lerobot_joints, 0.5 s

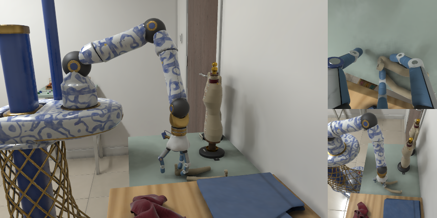R joints 2 62 -27 107 58 28 -71, 438 -179 28, -3 0 -100, 100 0 -3, 61, tips 0 -58 146, 25 14 146, -25 15 146. Torso joints 591. Base. Camera 260 -1120 533, 13 96 -26, 99 -14 -2
{"j1.pos": 2.4, "j2.pos": 62.2, "j3.pos": -27.0, "j4.pos": 107.0, "j5.pos": 58.0, "j6.pos": 27.5, "j7.pos": -71.3, "grip.pos": 43, "thumb_x.pos": 0.0, "thumb_y.pos": -58.3, "thumb_z.pos": 146.4, "index_x.pos": 24.6, "index_y.pos": 13.8, "index_z.pos": 146.2, "middle_x.pos": -25.0, "middle_y.pos": 14.7, "middle_z.pos": 146.1, "t1.pos": 591.1, "forward.pos": 0.0, "left.pos": 0.0, "turn_left.pos": 0.0}

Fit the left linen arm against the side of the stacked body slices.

{"j1.pos": 3.2, "j2.pos": 63.6, "j3.pos": -26.0, "j4.pos": 106.2, "j5.pos": 58.6, "j6.pos": 26.6, "j7.pos": -71.8, "grip.pos": 43, "thumb_x.pos": 0.0, "thumb_y.pos": -58.6, "thumb_z.pos": 146.4, "index_x.pos": 25.2, "index_y.pos": 14.0, "index_z.pos": 146.3, "middle_x.pos": -24.9, "middle_y.pos": 14.6, "middle_z.pos": 146.2, "t1.pos": 591.1, "forward.pos": 0.0, "left.pos": 0.1, "turn_left.pos": 0.0}
